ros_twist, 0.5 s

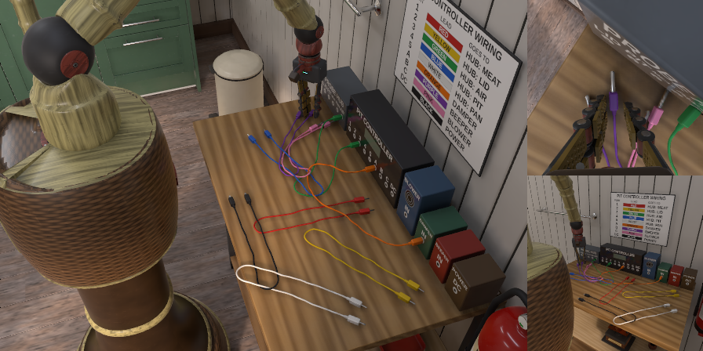R 667 288 26, 4 -6 -100, 62 -78 7, 25. Base. Camera 160 -952 1088, 19 68 -71, 96 -29 -3

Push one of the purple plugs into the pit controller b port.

twist: {linear: {x: -0.002, y: -0.002, z: -0.002}, angular: {x: 0.00, y: 0.01, z: 0.00}}
gripper: {position: 0.000}
cmd_vel: {linear: {x: 0.000, y: 0.000}, angular: {z: 0.000}}
